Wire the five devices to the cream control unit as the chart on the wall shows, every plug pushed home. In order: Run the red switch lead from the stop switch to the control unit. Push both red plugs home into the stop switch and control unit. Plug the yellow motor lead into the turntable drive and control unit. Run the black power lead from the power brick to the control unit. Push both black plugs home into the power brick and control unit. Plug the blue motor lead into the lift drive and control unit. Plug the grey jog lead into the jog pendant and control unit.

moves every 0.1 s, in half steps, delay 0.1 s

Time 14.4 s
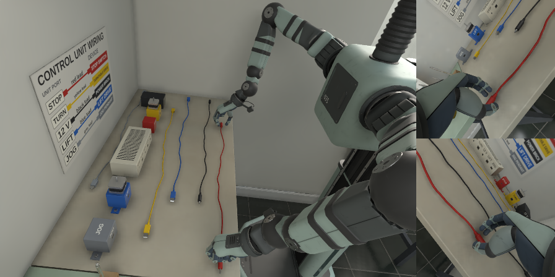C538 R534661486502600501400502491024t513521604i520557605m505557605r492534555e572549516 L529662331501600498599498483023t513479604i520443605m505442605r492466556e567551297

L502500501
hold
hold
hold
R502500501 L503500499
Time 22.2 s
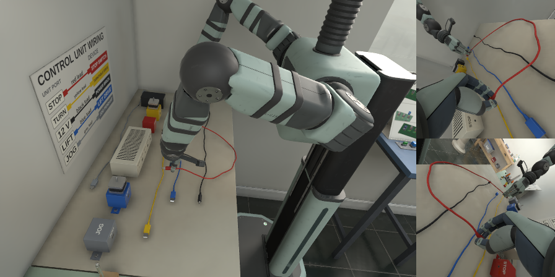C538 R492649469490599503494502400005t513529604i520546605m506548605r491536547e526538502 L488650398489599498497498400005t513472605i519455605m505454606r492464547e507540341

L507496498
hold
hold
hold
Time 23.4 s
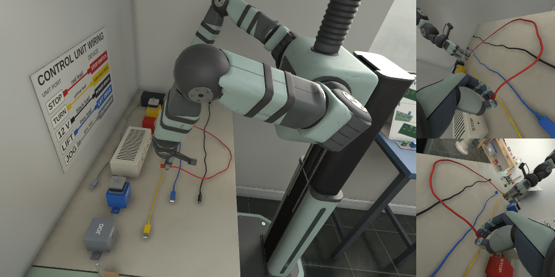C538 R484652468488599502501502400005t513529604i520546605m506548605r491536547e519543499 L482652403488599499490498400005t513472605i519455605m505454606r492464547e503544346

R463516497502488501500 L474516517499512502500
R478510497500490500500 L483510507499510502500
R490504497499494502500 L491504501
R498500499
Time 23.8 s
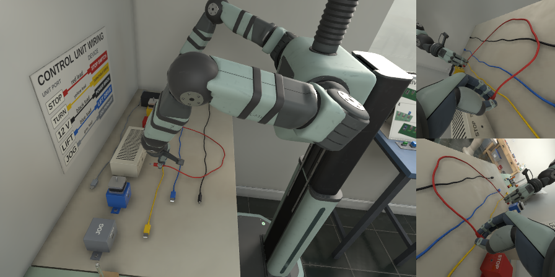C538 R478654467488599502508503400005t513529604i520546605m506548605r491536547e516547497 L478655405488599499483497401005t513472605i519455605m505454606r492464547e501548350

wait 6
L503498499
hold
L503498499
hold
R501500498 L501500498500502500500
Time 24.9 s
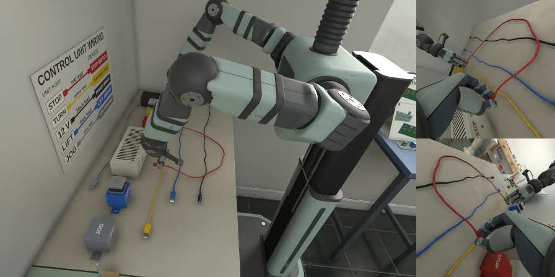C538 R478654467487599502508503400005t513529604i520546605m506548605r491536547e516548497 L478655405487599499484497401005t513472605i519455605m505454606r492464547e501548350

R490506497501506503500 L492508491501508498500
R482512498501512504500 L483518486501514498500
R477512499501512504500 L478516489500512500500
R481508500 L481510494500506500500
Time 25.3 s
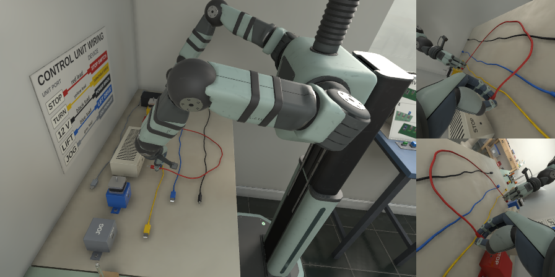C538 R475656467486599503502503400005t513529604i520546605m506548605r491536547e515549497 L475658404488599500477498403005t513472605i519455605m505454606r492464547e501551350

R490502499499502502500 L490502497
L499500497
R503498499 L503498499500500500500
hold
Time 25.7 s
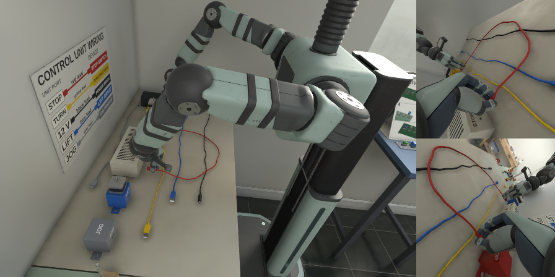C538 R472657467485599502500503400005t513529604i520546605m506548605r491536547e515551497 L473659403489599501476498403005t513472605i519455605m505454606r492464547e500553350

hold
hold
R500500500502502501500 L494500498
R497500501 L490500497
R495500503 L490500497
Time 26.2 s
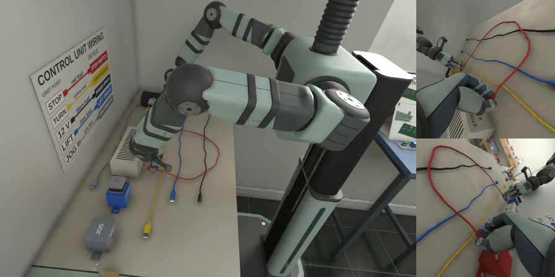C538 R472657468485599503500503400005t513529604i520546605m506548605r491536547e515551497 L472659403489599501475498403005t513472605i519455605m505454606r492464547e500554351

R494498500 L492500499
R494498498 L496498501
R497498495 L499498502
R499498496 L499498502
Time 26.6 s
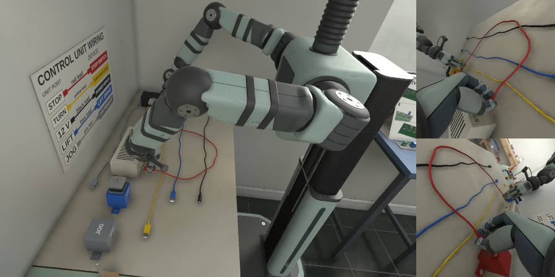C538 R470657468485599503500503400005t513529604i520546605m506548605r491536547e514552497 L470659403489599501475498403005t513472605i519455605m505454606r492464547e500555351

R499498496 L499498502
R497496497 L496496499
R496494501 L495496496
R493492502 L493494496
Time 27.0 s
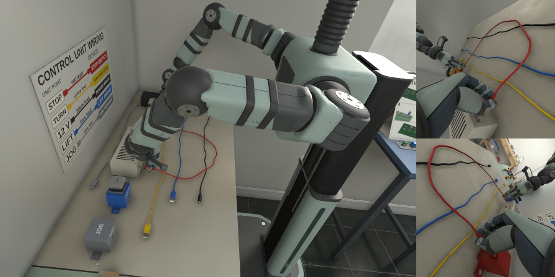C538 R470657467485599503500503400005t513529604i520546605m506548605r491536547e514552496 L469659404489599501475498403005t513472605i519455605m505454606r492464547e500555351

R489492503 L491494495
L489494496
R489496501
hold
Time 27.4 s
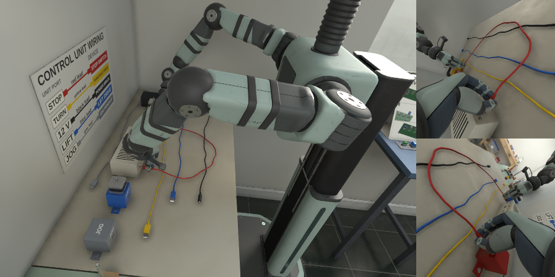C538 R469656468485599503500503400005t513529604i520546605m506548605r491536547e514553496 L469658403489599501475498403005t514472605i519455605m505454606r492464547e500555351

hold
R494498500t500509497i499495498m499495498 L494498498t501483494i499508497m499509495r500500501
R498496499t499500500i500499500m500499500 L499498497501500504500t500492497i500500499m500501497r500501504
R503496499500500513500t500499500i500501500m500501500 L503498497502498513500t499503500i501491500m500492499r500501506
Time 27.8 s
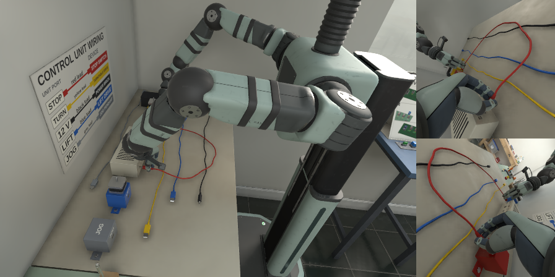C538 R469656468485599503500503400006t514529604i520547605m506548605r491536547e514553496 L469658403489599501475498403005t514472605i519454605m505454606r492464547e500556351

R509498497498498525500 L508500496505498525500t499507500i501489500m500489499r500501506
R518500497495496541500t500500499i500501500m500501500 L516500497510498541500t498509500i500489500m500489500r500500505
R523502499495494553500t500499500i500501500m500502500 L524502497514498555500t499506500i500494500m500494500r500501503
R525502500495494561500t500495500i500505500m500505500 L527502496516496562500i500498500m500498500e502518463
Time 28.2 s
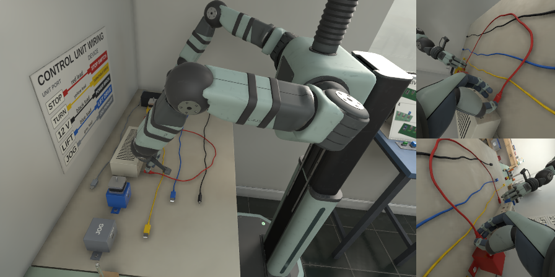C538 R470657467469595501501502400009t514527604i520548605m506550605r491536547e516551499 L469658403472596504476498403021t513477604i520444605m505444605r492466554e500552349

R522502497495492561500t499493501i500509500m500508500r500499504 L523502495516496562500e500542456
R518506497495492559500t499495500r500499505 L516504495516496562500i500501500m500501500e498568466
R511506499496494558500r500500506e512542523 L511506493514496559500t500499500e500586473
R508504502498496539500r500499505e517556526 L506506494508496540500
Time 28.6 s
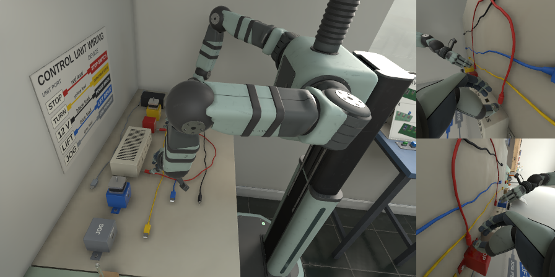C538 R473657467431572495506500400021t513522605i520556605m506557605r491535550e521558508 L473658403433573514480499402025t513480604i520442605m505442605r492466555e500560342

R504500499500498521500e516532522 L502502494504498520500
R503498499499498508500r501499502 L501498498501500509500
hold
R501498498500500500500r500500501
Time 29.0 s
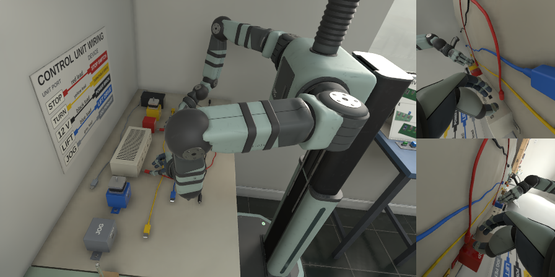C538 R473657468418557493508500400023t513521604i520557605m506558605r491534554e524566512 L473658402420558515482500402024t513479604i520442605m505442605r492466555e501570339

Rr500500501
hold
hold
L504498501
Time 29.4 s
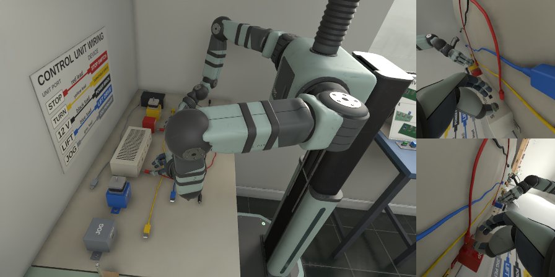C538 R473657467418557493508500400023t513521604i520557605m506558605r492534555e524566512 L472658402419557515481500402024t513479604i520442605m505442605r492466555e501570339

hold
L502498501
hold
hold
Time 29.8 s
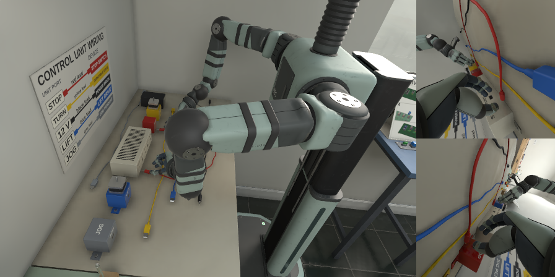C538 R473657467418558493508500400023t513521604i520557605m506558605r492534556e524566512 L473658403420557515481500402024t513479604i520442605m505442605r492466555e501570339

hold
Rt500503500i500496500m500496500 L501500496t500497500i500503500m500503500
R503498499500498500500t500504500i500494500m500494500 L502502494502502501500t500496500i500504500m500505500
Rt500504500 Lt500496500i500504500
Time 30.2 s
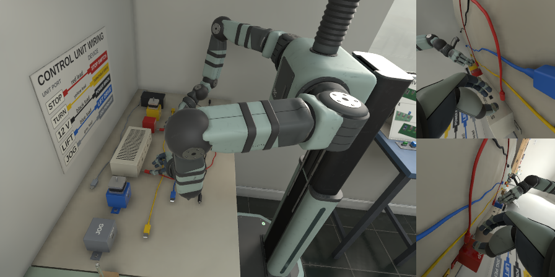C538 R473657467419558493508500400021t513523604i520556606m506556606r492534556e524566511 L473658403419557515481500402021t513478604i520444605m505444605r492466555e501570339

Rt500504501i499494500m499494500 Lt500496500i500505500m500505500
Ri499494500m500494500 Lt500497500i500504500m500505500
Rt500504500i500494500m500494500 Lt500497500i500505500m500505500
Rt500506500i500494500m500494500 Lt500496500i500505500m500505500
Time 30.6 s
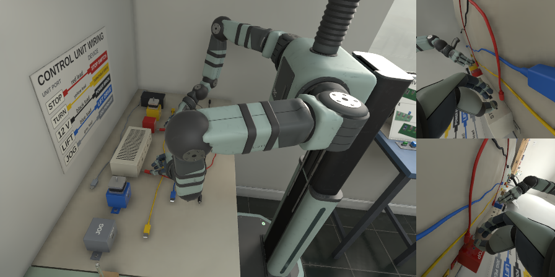C538 R473657467419558493509500400010t513526605i520549606m505550606r492534556e524566511 L473659402420557516481500402012t513474604i520449605m505449605r492466555e501570339

Rt500507499i500494499m500494499 Li500505500m500505500
Lt500496500i500505500m500505500
Rt500506500m500497500 Lt500496500i500505500m500505500
Rt500503499i500498499m500499499 Lt500496500m500503500
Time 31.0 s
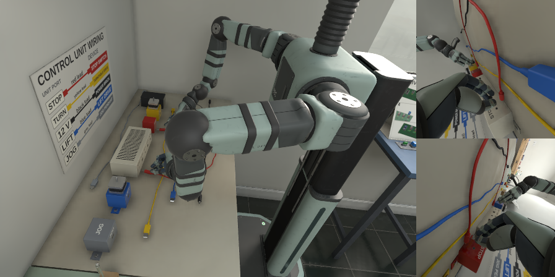C538 R473657467419558493509500400000t513533604i520542605m506543605r492534556e524566511 L473659402420557516481500402002t513470604i520454605m505455605r492466555e501570339

Rt501511495i498494498m499495497r500500498 Lt500496500
Rt501514494i498493497m499493496 Lt500496500
Rt500504499i499498500m500498500r500500497 Lt500495498i499504499m500503498
R501498498501500498500t500502500m500499500 L502498501501500498500t501491496i498506498m500505497r500500499
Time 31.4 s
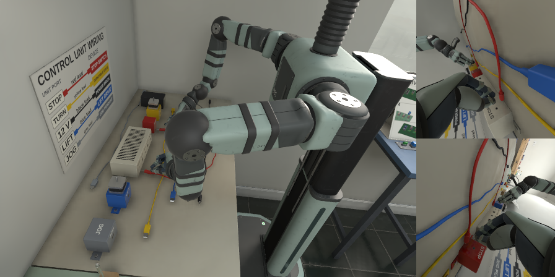C538 R473657467419558493509500400000t513536603i520541605m505541604r492534554e524566511 L473659402420557516481500402000t513466605i521457606m505458606r492466555e501570339

R501494498502498488500t500498500i500502500m500503500r500500499 L499494502498500487500t500497498i499501499m500500499
R500490500504496474500t500492500i501510500m500510500r500500502 L498488506494500473500t500507500i501491500m500490500r500499500
R497486501507494460500t500487500i501515500m501515500r500500503 L496482507492498460500t500514501i501487500m501484501r500500501
R497484501507494452500t500488500i500515500m500513500 L495482509493498451500i500486500m500486501
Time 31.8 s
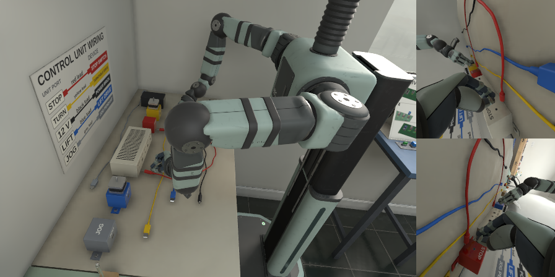C538 R473656467424565492510501401000t513533604i520543606m505544605r492534553e522561510 L472658403426565515480500402000t513466604i520457605m505456605r492466554e501564340

R497480503509494446500m500508500 L493480508490498446500i499490500
R497480503510494442500 L493480508489498444500
R495482503510494442500i500501499 L492480510489498442500
R495484503509494446500 L492484510490498446500
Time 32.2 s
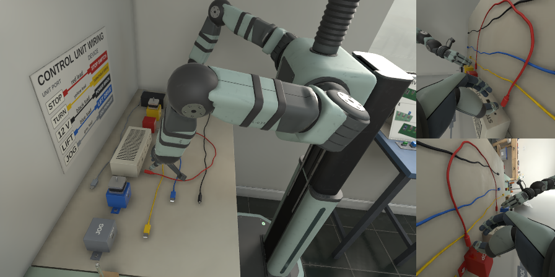C538 R473654468455589494516502401023t513522604i520558606m506557605r492534555e518549501 L472655405455589508482500402023t513478605i520443605m506443606r492466555e501550346

R497486501508494454500 L494486506490500453500
R499490502508494463500 L498488506493500462500
R500492500505496472500 L501490504495500471500
R501492498502498480500 L501494503496500480500
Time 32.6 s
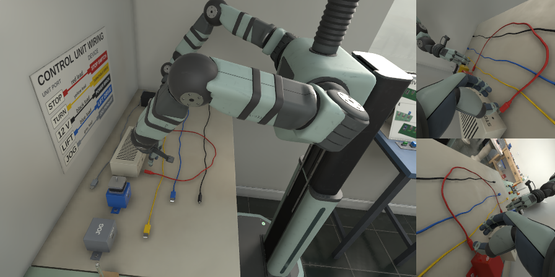C538 R473651469488599499520502402024t513521604i520558605m506558605r492534555e514549495 L471652406489599501483499402023t513479605i520442605m505443606r492466555e501549351

R503496499 L502496501
R503498499501500496500 L502498501499500497500
hold
hold
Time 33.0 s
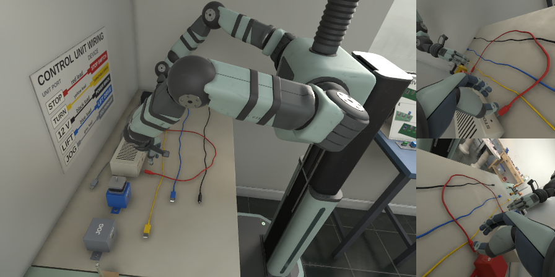C538 R473651469498600501521501402024t513521604i520558605m506558605r492534555e513551494 L471652407498600499483499402023t513479605i520442605m505443606r492466555e501550352

hold
R497512497500504500500 L500508494502506501500
R493524496500508500500 L499516489502512501500
R489532496502510501500 L499526485500518500500
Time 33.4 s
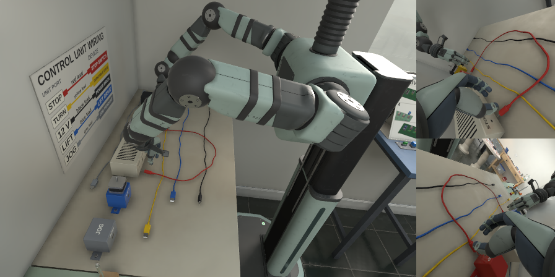C538 R473652469498600501520501402024t513521604i520558605m506558605r492534555e513552494 L471652407498600499481499402023t513479605i520442605m505443606r492466555e501551352

R489534496502510501500 L497528484500522500500
R493534496499508502500 L498530487500520500500
R497528497 L499530489500514500500
R501520498 L502524494
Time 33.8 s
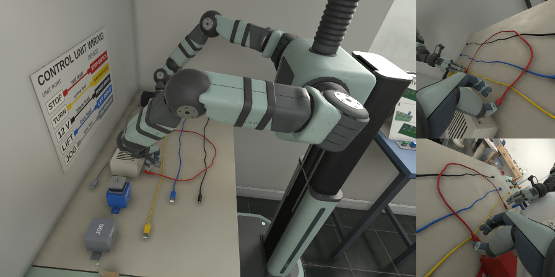C538 R470659468498600501513501401024t513521604i520558605m506558605r492534555e512559494 L470658404498600500467499406023t513479605i520442605m505443606r492466555e499558354

R503512499 L503518497500502500500
R503506497 L503510497
L503504497
hold
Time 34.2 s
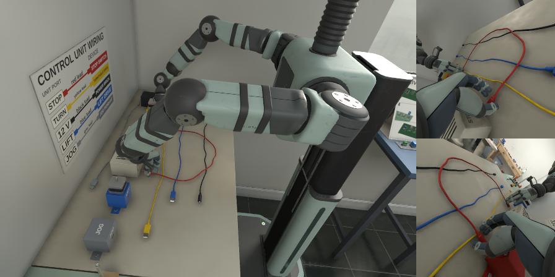C538 R470663468498600501513501401024t513521604i520558605m506558605r492534555e512563494 L470663403498600500464499407023t513479605i520442605m505443606r492466555e499562354

Ri500500501 L503500499
hold
hold
L503500499
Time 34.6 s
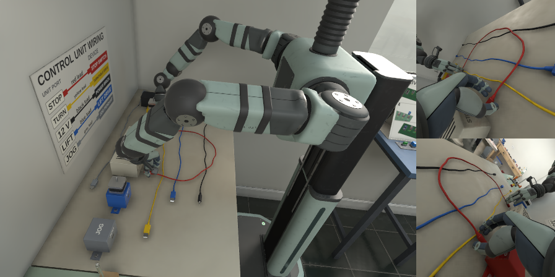C538 R470663468498600501513501401024t513521604i520557605m506558605r492534555e512563494 L470663403498600500464499407023t513479605i520442605m505443606r492466555e499563354

Ri500501500 L503502499
hold
hold
hold
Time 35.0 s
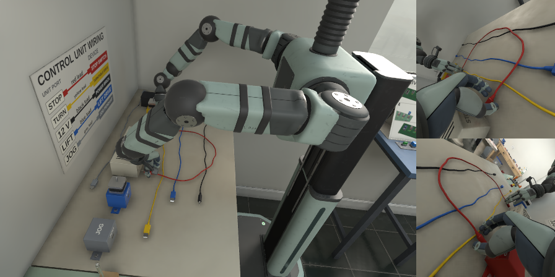C538 R470663468498600501513501401024t513521604i520557605m506558605r492534555e512563494 L470663403499600500464499407023t513479605i520442605m505443606r492466555e499563355

Ri500501500 L503500499
Ri500502500 L503502499
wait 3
L501500498
L501502498
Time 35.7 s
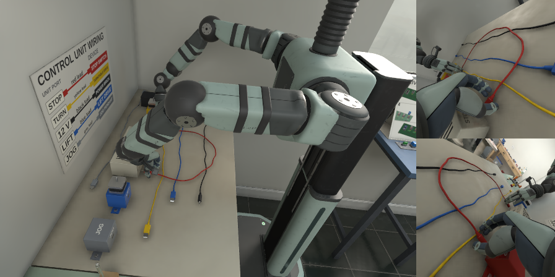C538 R470663468498600501513501401024t513521604i520558605m506558605r492534555e512563494 L470664403498600500464499407023t513479605i520442605m505443606r492466555e499564355

hold
Ri500501501
hold
hold
R499502497t500503500i500497500m500497500 L499500497t499495500i500503500m500504500
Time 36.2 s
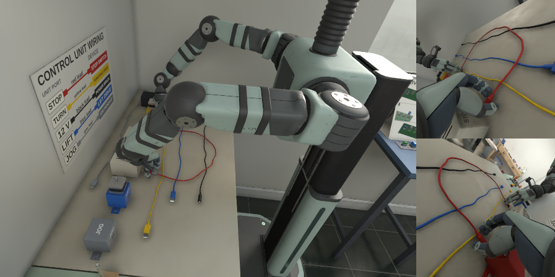C538 R470663468498600501513501401024t513521604i520557606m506558605r492534555e512563494 L470664403498600500464499407023t513479605i520442605m505443606r492466555e499564355

R497504497t500504500i500494499m500496500 L497502497t499493500i500504500m500506500
Ri500494499m500496500 Lt500494500i500504500
Rt500503501i500494500m500496501 L500502500t500494500i500505500m500506500
Rt500503500m500496500 Lt500495500i500505500m500506500
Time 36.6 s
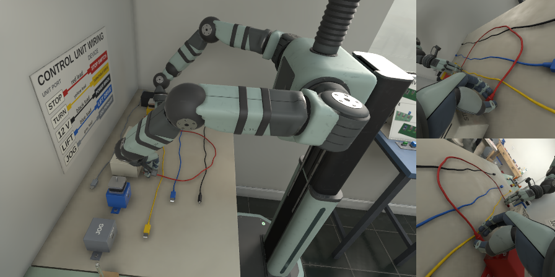C538 R469663467498600500513501401016t513525604i521553605m506553605r492534555e511563493 L469665403498600500464499407012t513472605i520447605m505449606r492466555e499565355

Rt500504500i499494500m500495500 Lt500495500i500505500m500506500
Rt500505500i499493500m500494500 Lt500499499i500505500m500501499
Ri499495499 Li500505500
Rt500499500i499497499 Lt500495499i500501500m500503499
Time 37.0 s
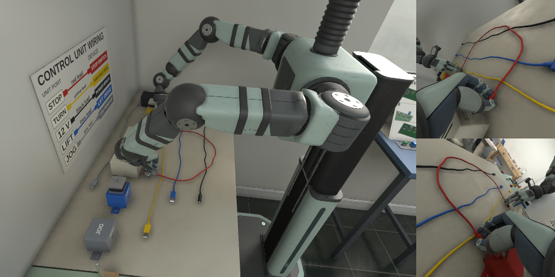C538 R469662467498600500513500401009t513528605i521551607m506548606r492534555e511563493 L469665403498600500464499407008t513472605i520451606m506451606r492466555e499565355

Rt500508497i499491497m499495498r500500499 Lt501488497i499502499m499507498r500500499
Rt501510497i499490498r500500498 Lt502481494i499505497m499510496r500500497
R503504503i499491498 Lt502477491i498508496m499511494
Rr500500498 Lm499511495
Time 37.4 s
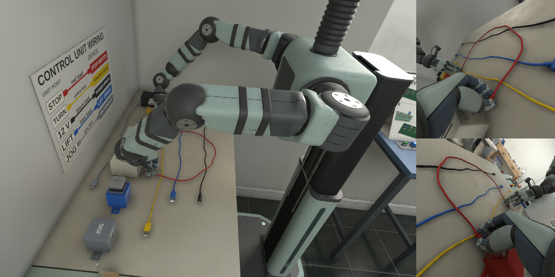C538 R469662467498600500513500401006t513529604i521547606m505547606r492534554e511564493 L469665403498600500464499407006t513470605i520452605m505452606r492466554e499565355

Rt501510497i498493497m500495497r500500498 L503500499r500500498
Rt501511496r500500498 Lt502479492r500500498
Rt501511497r500500498 Lr500500498
Rt501508498i499495498m500496498r500501499
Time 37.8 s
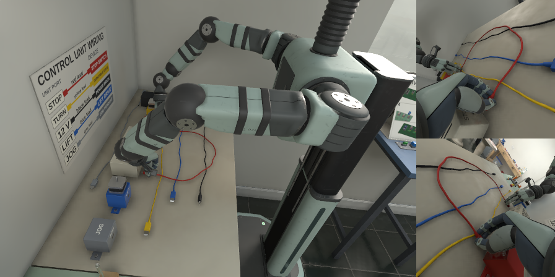C538 R469663467498600500513501401005t513529604i520547606m505547605r492534552e511563493 L469665403498600500464499407005t513470605i519452605m504452606r492466551e499565355

Lr500500498
hold
hold
Lr500499498
hold
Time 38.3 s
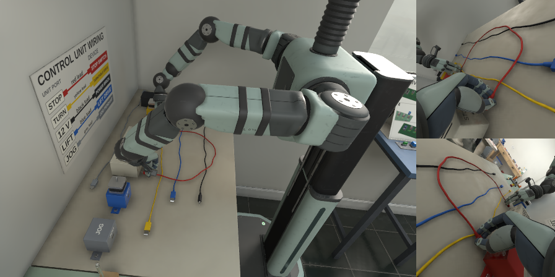C538 R469663467498600500513501401006t513528605i521547606m506547605r492535551e511563493 L469665403498600500464499407005t513470605i519451605m504452606r492466548e499565355

hold
hold
Lr500499499
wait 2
R509486499 L508482502
R514470494502502501500 L515462507499498502500
R524456491501504504500 L527444509501492504500e506438483
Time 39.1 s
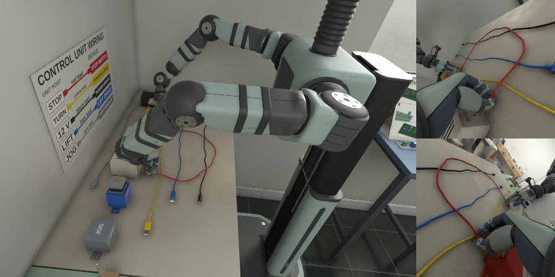C538 R470660467498600501512501401005t513528605i520546605m506547605r492535551e512559493 L470661404498600500465499406005t513469605i519451605m504451606r492464547e499560355

R539454491499504508500t501511497i498494498m499495498e515438513 L540442507502488507500e509432478
R546470496500508513500 L544462506503482511500
R543492503501510515500t501512496r500500499 L541490503502476513500
R519506506 L518506502501482511500
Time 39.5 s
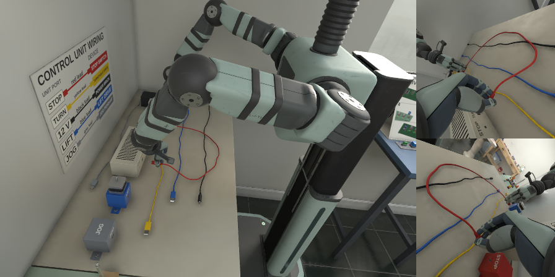C538 R477654467491600502508502400005t512529605i520546606m505547605r492535551e515549496 L477653405492600500475498403005t513469605i519451605m504451606r492464547e501549351

R497512503 L497514501501492504500
R492512499500500500500 L492512499
R496504499 L496504499502500501500
hold
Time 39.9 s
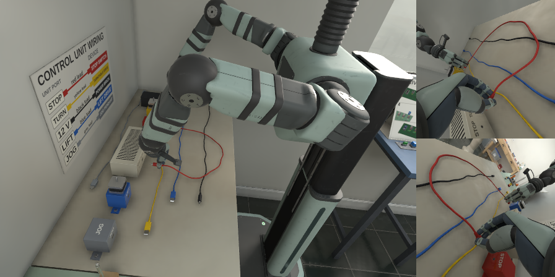C538 R477656468488599502506503400005t512529605i520546606m505547605r492535550e515549497 L477656405488599500481498402005t513469605i519451605m504451606r492464547e501549350

hold
hold
hold
hold
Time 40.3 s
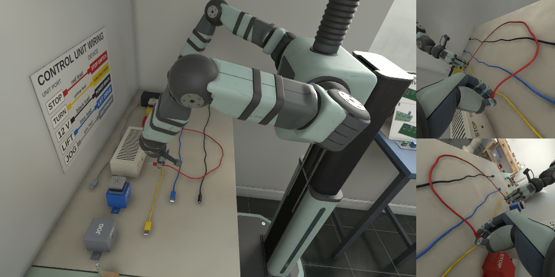C538 R478656468488599502506503400005t512529605i520546606m505547605r492535550e515549497 L477655405488599500481498402005t513469605i519451605m504451606r492464547e501549350

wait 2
L503500497
hold
L501500498
hold
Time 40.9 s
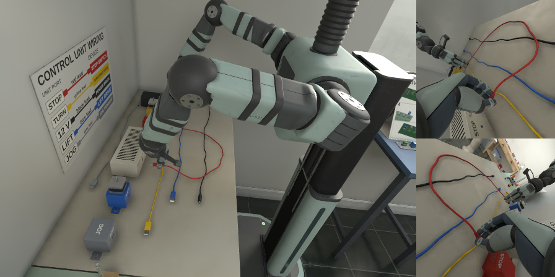C538 R478656468488599502506503400005t512529605i520546606m505547605r492535550e515549497 L477656405488599500481498402005t513469605i519451605m504451606r492464547e501549350

hold
R485504493501504504500 L493506489500504500500
R472510489500506506500 L483514482500508500500
R471508491 L478514484500506500500
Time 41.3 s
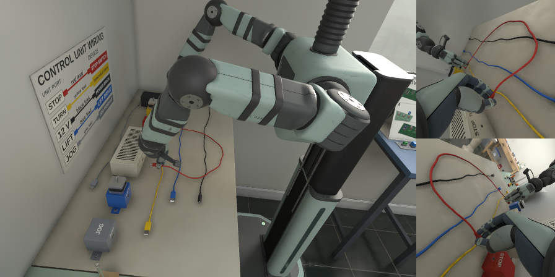C538 R476656467487599502505503400005t512529605i520546606m505547605r492535550e515549496 L476656405488599500480498402005t513469605i519451605m504451606r492464547e501550350

R478504495t500511497i499493498m500494497r500500499 L482508492500504500500
R488500498 L490502497
L499500497
hold
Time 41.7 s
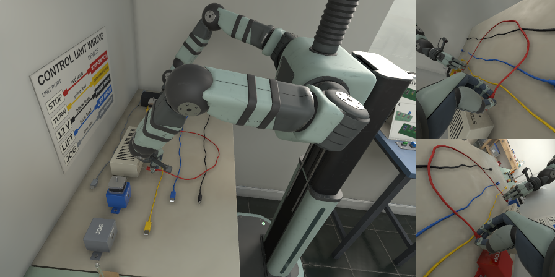C538 R471658466485599502504503400005t512529605i520545606m505547605r492535549e514553495 L472659402488599501477498403005t513469605i519451605m504451606r492464547e500553350

hold
R503500499
hold
Rt502512496i499495498
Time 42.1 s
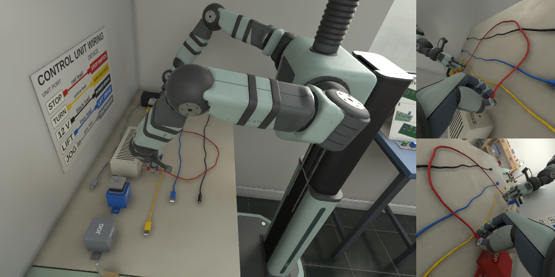C538 R471658466485599502503503400004t511529605i520545606m505547605r492535549e514553495 L472659402488599501477498403005t513469605i519451605m504451606r492464547e500554350

hold
R502498501500504500500 L500500500
R499498502500510500500 L494502498500502500500
R496498501500510500500 L490502497
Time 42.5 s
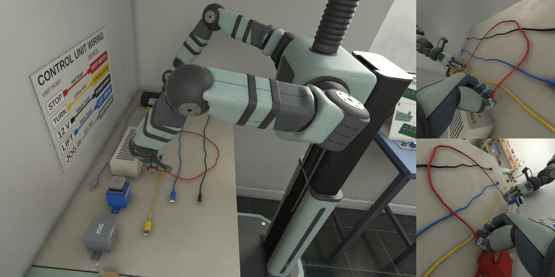C538 R471658466485599502501503400004t512529605i520545606m505547605r492535549e514553496 L472659402488599501477498403005t513469605i519451605m504451606r492464547e500554350

R494498500500506500500 L490500499
R494498498 L494498500
R497498497 L497498501
R497498495 L499498502
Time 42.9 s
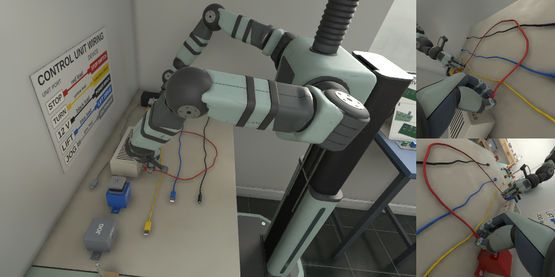C538 R469658467486599503497502400004t512529605i521545606m505547605r492535549e514553496 L470659402488599501476498403005t513469605i519451605m504451606r492464547e500555350

R499498496 L499498502
R499496496 L497498501
R496494499 L496496499
R493492502 L495494496
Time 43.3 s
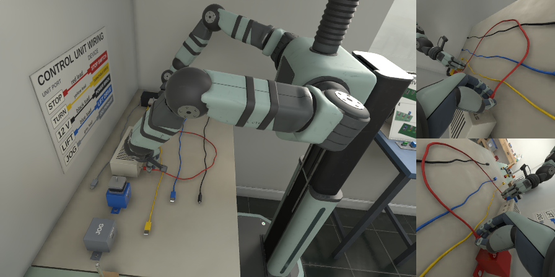C538 R469658466486599503497502400004t512529605i521545606m505547605r492535549e514553496 L469659403488599501476498403005t513469605i519451605m504451606r492464547e500555351

R492494504t501503499i499499499m500498500 L491492495500500500500
R493494502r500500501 L489492494
Rt500496502i500501501m500503502r500499506 L489496496
Rt500500502i501499501
